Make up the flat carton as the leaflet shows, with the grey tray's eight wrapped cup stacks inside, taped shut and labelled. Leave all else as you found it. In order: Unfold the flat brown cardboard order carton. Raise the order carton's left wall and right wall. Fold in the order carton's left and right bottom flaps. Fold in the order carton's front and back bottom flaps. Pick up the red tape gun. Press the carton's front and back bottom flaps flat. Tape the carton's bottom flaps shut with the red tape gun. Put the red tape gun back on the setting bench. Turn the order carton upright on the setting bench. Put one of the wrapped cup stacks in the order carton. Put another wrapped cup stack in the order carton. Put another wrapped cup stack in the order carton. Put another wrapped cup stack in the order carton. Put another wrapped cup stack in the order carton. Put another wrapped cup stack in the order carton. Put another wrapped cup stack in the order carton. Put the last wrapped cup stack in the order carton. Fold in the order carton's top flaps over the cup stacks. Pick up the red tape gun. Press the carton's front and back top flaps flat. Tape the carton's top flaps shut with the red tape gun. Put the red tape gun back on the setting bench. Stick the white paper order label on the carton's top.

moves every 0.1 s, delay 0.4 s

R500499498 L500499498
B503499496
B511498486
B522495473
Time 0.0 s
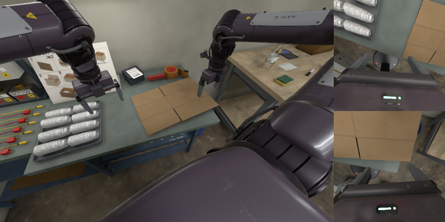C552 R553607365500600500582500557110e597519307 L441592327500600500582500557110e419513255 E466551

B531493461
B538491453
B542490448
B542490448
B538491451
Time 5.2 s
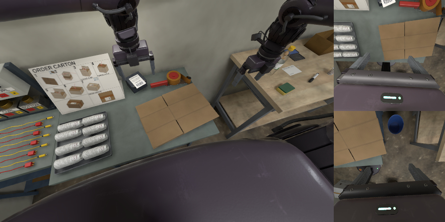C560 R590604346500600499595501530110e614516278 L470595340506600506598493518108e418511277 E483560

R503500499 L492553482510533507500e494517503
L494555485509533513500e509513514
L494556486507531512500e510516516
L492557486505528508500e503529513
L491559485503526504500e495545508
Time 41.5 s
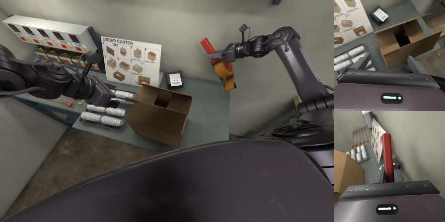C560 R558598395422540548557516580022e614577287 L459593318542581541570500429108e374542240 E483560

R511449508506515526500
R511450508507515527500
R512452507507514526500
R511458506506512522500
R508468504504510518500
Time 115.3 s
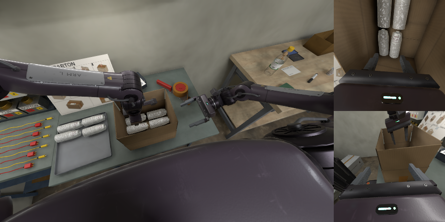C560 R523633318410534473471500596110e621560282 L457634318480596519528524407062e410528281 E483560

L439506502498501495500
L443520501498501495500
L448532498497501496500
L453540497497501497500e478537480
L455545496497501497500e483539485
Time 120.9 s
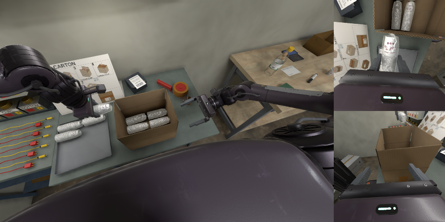C560 R523633318410534473471500596110e622560282 L430615316492597523529524408043e382528253 E483560

L557511503497501498500e547501538
L553522501494500497500e544513535
L549532499491500496500e543522532
L546540497488501496500
L542545495487501496500
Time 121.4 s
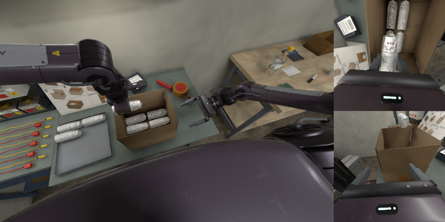C560 R523633318410534473471500596110e621560282 L463618320493598520528522407043e406522276 E483560

L533550490485500495500
L523553486484500494500
L514554484485500494500
L509552485487500495500
L505544490492500497500
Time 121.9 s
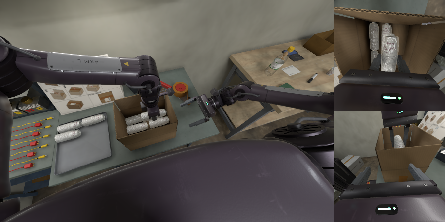C560 R523633318410534473471500596110e621560282 L487641318500600496529497404043e427539290 E483560

L502535495497500499500
L500526498
L499518499501500500511
L498510499
hold
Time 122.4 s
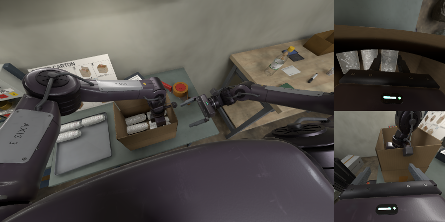C560 R523633318410534473471500596110e621560282 L493667312507597476528475407043e436559292 E483560

hold
L499501499
hold
hold
hold
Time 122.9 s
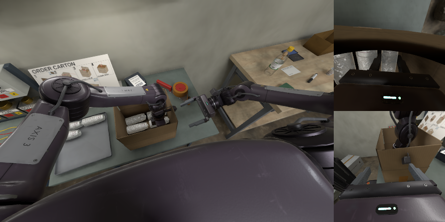C560 R523633318410534473471500596110e621560282 L492672313507597477528477407053e437563292 E483560

hold
hold
hold
hold
hold
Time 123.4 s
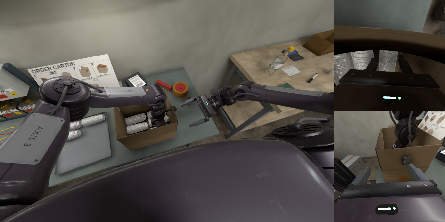C560 R523633318410534473471500596110e621560282 L492673312507597477528476407054e437563292 E483560

hold
L499499498
hold
L499499498
L499499498
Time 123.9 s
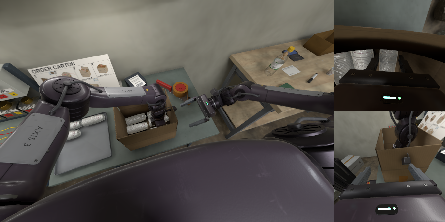C560 R523633318410534473471500596110e621560282 L492673312507597477528476407054e437563292 E483560

hold
L499497499500500500508
L497485503501500500500
L494471507504500501500
L488463512512500504500
Re499501501 L482460517520500506500e480464499
L479458518524500507500
L477457517524500507500
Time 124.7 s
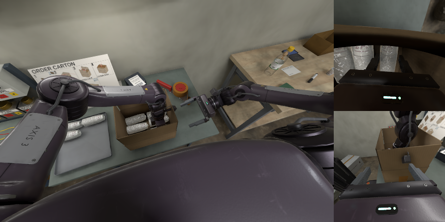C560 R523633318410534473471500596110e621560282 L491668313507597479528478407054e434559292 E483560

L471458509518500505500
L462459500511500503500
L454462492505500502500e460470477
L449463486e457471470
L447464483e454476463
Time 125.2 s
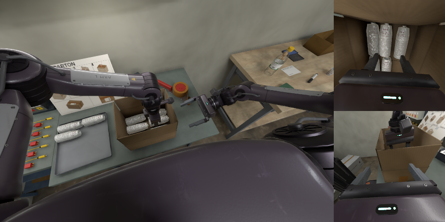C560 R523633318410534473471500596110e621560282 L481646323495599516528517406062e421539289 E483560

L447465485e457481459
L446474494498499501500e465488462
L444484505497498502500e474495469
L443495516497497503500e483501480
L443506522497497504500e491505491
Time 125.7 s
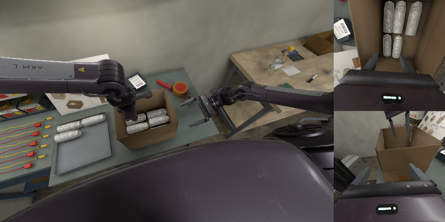C560 R523633318410534473471500596110e621560282 L455625317493597524528525407062e397525270 E483560

L445520520496497504500
L450531515496497503500
L454539512497497502500e495527506
L456545509498497502500e495533506
L457549507498497502500e498537508
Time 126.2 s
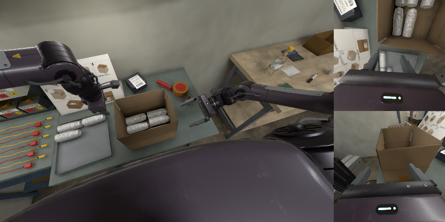C560 R523633318410534473471501596110e622560282 L424621324488598518531521407062e388526260 E483560

L459549507497497502500e503534511
L465542506498497502500
L474531506499498501500
L487516503e505516506
L496504499
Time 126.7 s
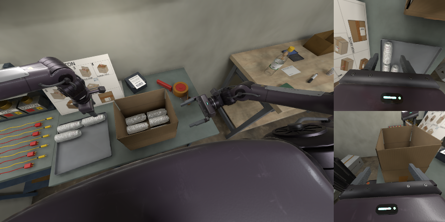C560 R523633318410534473471500596110e622559282 L399645330483598510535516408062e386543264 E483560

L500499498
hold
hold
hold
L500500500
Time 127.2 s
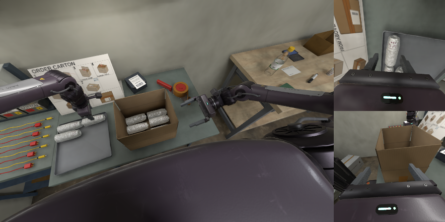C560 R523633318410534473471500596110e622559282 L390656332482598508537514408062e387549265 E483560

L501500500
hold
hold
hold
L499512498
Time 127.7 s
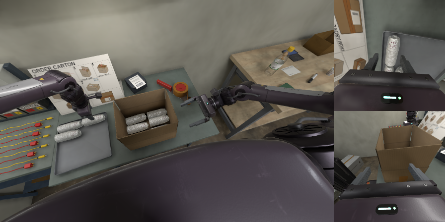C560 R523633318410534473471501596110e622560282 L390656333482598508537514408062e388549265 E483560

L499524497
L500529497500501500500
L500528499500501500497
L500524498
L500518498e505516502
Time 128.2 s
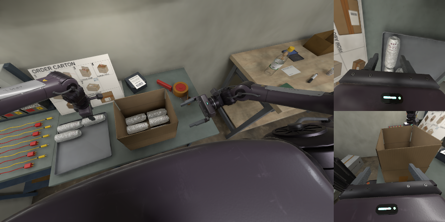C560 R523633318410534473471500596110e622560282 L390662332482598508537514408062e388552266 E483560

L500509499e503513501
L499502498500500500497
L499499499
L500499499500500501497
hold
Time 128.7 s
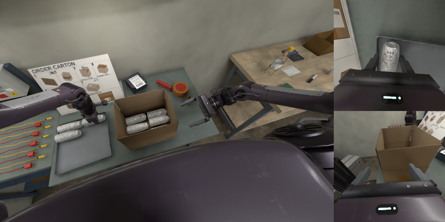C560 R523633318410534473471500596110e622559282 L390673332482598508536514408059e391560268 E483560

L500499498501500500497
hold
L499499499500500500497
hold
L500500499500500500497
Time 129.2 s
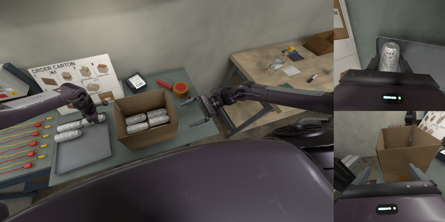C560 R523633318410534473471501596110e622559282 L390673332481598508536514408050e391560268 E483560

hold
hold
L499500498500500499497
L499499497
L499500497500500500500
L500500499500500500497
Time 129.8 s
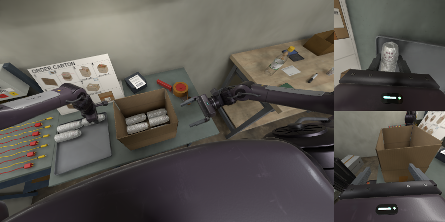C560 R523633318410534473471500596110e622559282 L390673332481598508536514408046e391560268 E483560

L500500499500500500500
hold
L500493499
L501481499
L503467499500500500497
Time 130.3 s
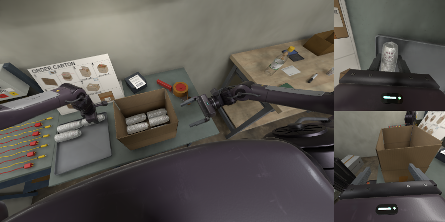C560 R523632318410534473471500596110e622559282 L390673332482598508536514408044e391560268 E483560

L506457498
L513450495501501501500
L522448491503501501500e492473489
L530447489503502501500
L533446487503502501500
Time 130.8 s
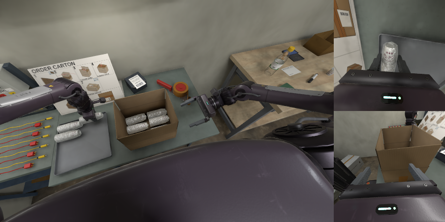C560 R523632318410534473471500596110e622559282 L392660332482598508536514408043e387553265 E483560

L535446487503502501500e500473495
L536448487503502501500e508462501
L541455488502502501500e515458507
L546466489501501501500e523461514
L552478491501501500500e532465521
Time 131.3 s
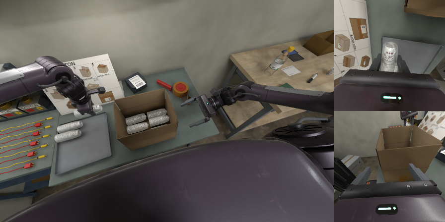C560 R523633318410534473471500596110e622560282 L407631327480597515533521408043e383539258 E483560

L559489493e539471527
L563496494500501500500e545479531
L564499494e547488532
L560505492498501499500e548490527
L551514490496501498500e543499524
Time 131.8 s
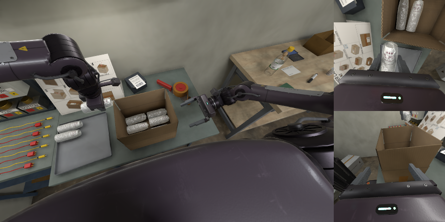C560 R523633318410534473471500596110e622560282 L434615322479596519530525408043e397518267 E483560

L535529486492501497500e528516522
L517548481486501495500
L504560479482500494500
L500563477481500494500
L500561477482500494500
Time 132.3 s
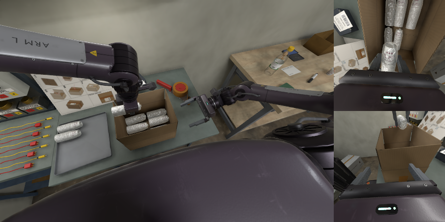C560 R523633318410534473471500596110e621560282 L463622318481597512529518406043e419516281 E483560

L500557478484500494500
L499550483488500496500
L499542491494500498500
L499532496e505530501
L499523499e502524499
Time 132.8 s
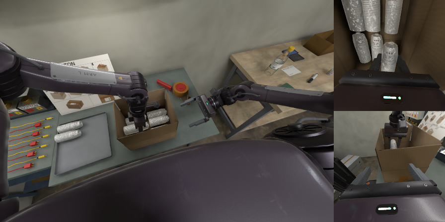C560 R523633318410534473471500596110e622560282 L466655306492597478529481406043e422541289 E483560

L499515499501500500511
L499506499
L499503499500500500500
hold
hold
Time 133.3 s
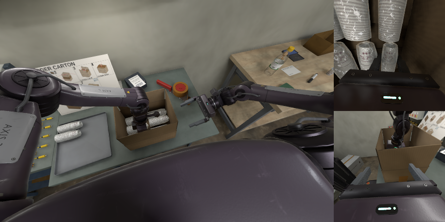C560 R523633318410534473471500596110e621560282 L466672304493596473528476407043e424556290 E483560

hold
hold
hold
hold
hold
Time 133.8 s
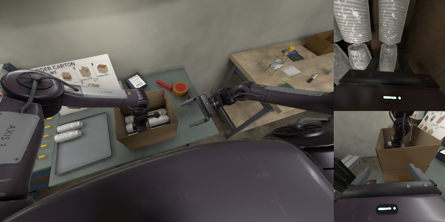C560 R523633318410534473471500596110e621560282 L465673304493596473528476407054e424556290 E483560

hold
L499485503502500500508
L499470509505500501500
L496462515512500504500
L494459520520500506500
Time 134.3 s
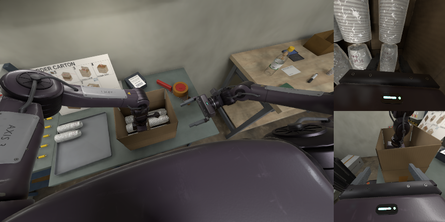C560 R523633318410534473471500596110e621560282 L465673304493596473528476407054e424556290 E483560

L491457522524500507500
L490456520523500507500e496465494
L487452514517500505500e492463490
L481448506511500504500e486464485
L475446499e475464477
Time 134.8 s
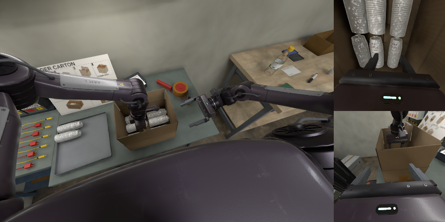C560 R523633318410534473471500596110e621560282 L463653313485599500529505404062e418541288 E483560

L470448494501500500500
L460461495500500498500
L450478498499500497500
L442494500498501496500e459502461
L438505501499501496500e462508460
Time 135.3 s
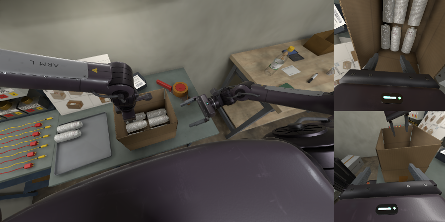C560 R523633318410534473471500596110e621560282 L452624317480596519528524407062e407521277 E483560

L439514498499501496500e466517463
L441520494498500497500e468526465
L442525491498500497500e472534467
L442529489498500498500e477537469
L443530488498500498500e484530473
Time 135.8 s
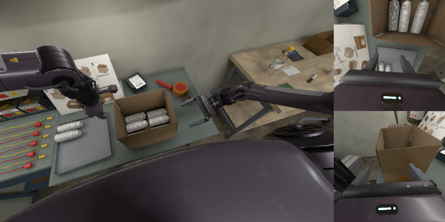C560 R523633318410534473471501596110e622560282 L421622317487598517528520406062e385523255 E483560

L443530488498500498500e489524477
L443530488498500498500e493521484
L444530488498500498500e496516490
L444529488498501498500
L445528489498501498500
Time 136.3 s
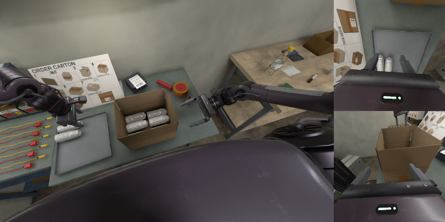C560 R523633318410534473471500596110e622560282 L390638312493599512530514406062e374540238 E483560

L453524491498500499500
L465518493499500499500
L482509496
hold
L501498499
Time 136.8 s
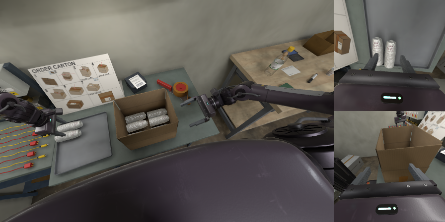C560 R524632318410534473471500596110e622560282 L360654306497600508530508405062e374547236 E483560

hold
hold
L501499500
L501499501
L502499501
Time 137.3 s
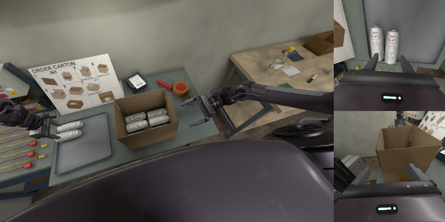C560 R523632318410534473471500596110e622559282 L355656305498600508530508405062e373548237 E483560

hold
hold
hold
L503511496500498500500
L506522494500496500500
L504524495
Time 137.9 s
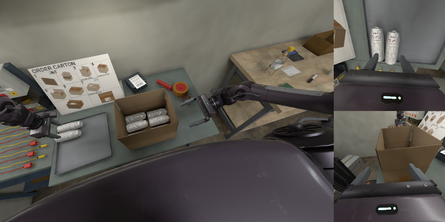C560 R523632318410534473471500596110e622560282 L355656305498600508530508405062e374548237 E483560

L502519498500499500500
L501515499
L501511499
L500509499
L500509498500500500497
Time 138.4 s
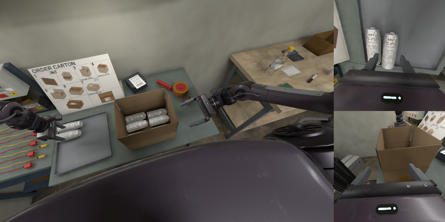C560 R523632318410534473471500596110e622560282 L357665304497600507533508406062e374553239 E483560

L500509499
L501508499
L501505499
hold
L500499499500500500497
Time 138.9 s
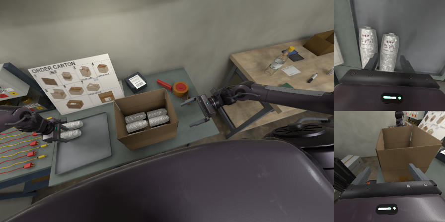C560 R523632318410534473471500596110e622560282 L357671304498600507533508406062e375556242 E483560

hold
L501499499500500500497
hold
L500499499500500501497
hold
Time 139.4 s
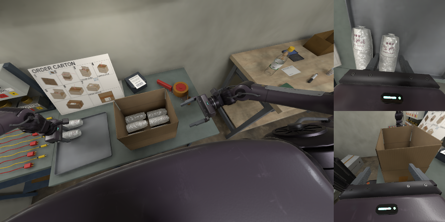C560 R523632318410534473471500596110e622560282 L357673304498600507533508406056e376557242 E483560

L501499498500500500497
hold
L500497499500500500497
L501487500
L503474500
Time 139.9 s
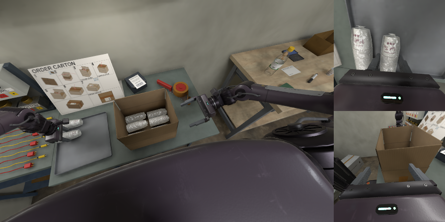C560 R523632318410534473471500596110e622560282 L357673304497600507533508406048e376556242 E483560

L506463500501500500497
L511457501
L525457503502500500500
L540460506503500501497e498484488
L549462507503501501500
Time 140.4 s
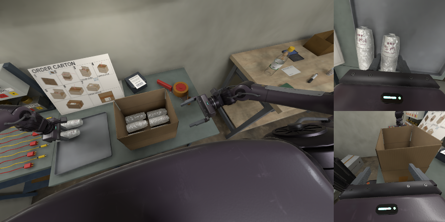C560 R524632318410534473471501596110e622560282 L357668304497600507533508406046e375554240 E483560

L552463508503501501500
L552464507504501501500
L552463507504501501500
L551463507503501501500e504487515
L552464508503501501500e506483521
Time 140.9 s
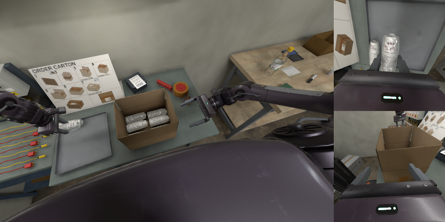C560 R523633318410534473471500596110e622560282 L376644307496599512532513406044e372545231 E483560

L553466508504501501500
L554470507
L556478507502500500500e518476538
L559486507e525469543
L561493507501501500500e532473546
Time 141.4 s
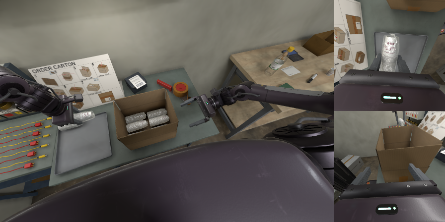C560 R523633318410534473471500596110e622560282 L405623312493598520530521407044e374538238 E483560

L562498508e536483548
L562500507e541491548
L562502507e547487544
L559509506499501499500e549492539
L555517506497501499500e546505536
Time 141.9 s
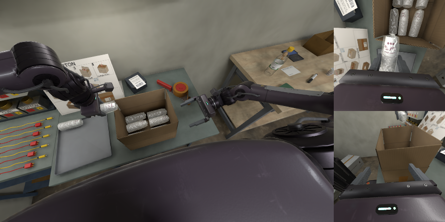C560 R523633318410534473471501596110e622560282 L437615317492597523529524407044e389525261 E483560

L550529505495500498500e544518534
L545538505495500498500
L540544504494500497500
L536548501492501497500
L527551496490501497500
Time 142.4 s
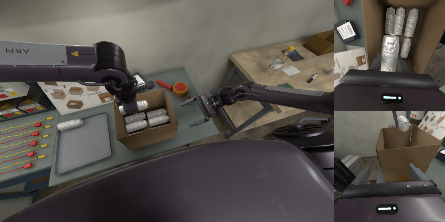C560 R523633318410534473471500596110e621560282 L469621321493598520528521406044e414525283 E483560

L517552493490500496500
L507544494494500497500
L500535497
L498526498
L499519498500500500511
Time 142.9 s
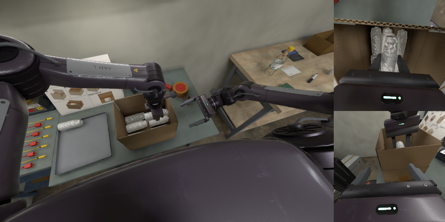C560 R523633318410534473471500596110e621560282 L489648322498600504529504404044e431545292 E483560

L500510499
L500503499
hold
hold
hold
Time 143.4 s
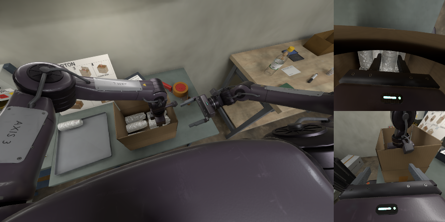C560 R523633318410534473471500596110e621560282 L490664321500600499529500404044e435555292 E483560

hold
hold
hold
hold
L498499497
